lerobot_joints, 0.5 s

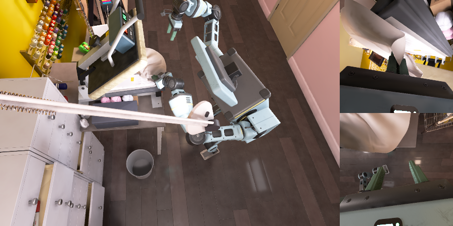R joints 92 128 -20 117 126 -103 17, 244 -500 1118, 23 -3 -97, -13 -99 0, 62. L joints 121 -11 -76 90 -126 54 -142, 442 -306 1006, 31 -81 -50, 94 35 1, 3. Torso joints 307. Camera 727 413 1986, -24 -40 -88, -90 42 5
{"right_j1.pos": 92.0, "right_j2.pos": 127.6, "right_j3.pos": -20.3, "right_j4.pos": 116.7, "right_j5.pos": 126.1, "right_j6.pos": -103.3, "right_j7.pos": 16.8, "right_grip.pos": 56, "left_j1.pos": 120.8, "left_j2.pos": -10.9, "left_j3.pos": -75.8, "left_j4.pos": 90.0, "left_j5.pos": -126.3, "left_j6.pos": 53.7, "left_j7.pos": -142.3, "left_grip.pos": 3, "t1.pos": 307.4}

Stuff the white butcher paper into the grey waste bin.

{"right_j1.pos": 92.2, "right_j2.pos": 127.5, "right_j3.pos": -20.7, "right_j4.pos": 117.0, "right_j5.pos": 126.0, "right_j6.pos": -103.2, "right_j7.pos": 16.8, "right_grip.pos": 56, "left_j1.pos": 124.8, "left_j2.pos": -7.0, "left_j3.pos": -71.5, "left_j4.pos": 88.0, "left_j5.pos": -114.8, "left_j6.pos": 58.0, "left_j7.pos": -149.2, "left_grip.pos": 5, "t1.pos": 309.1}
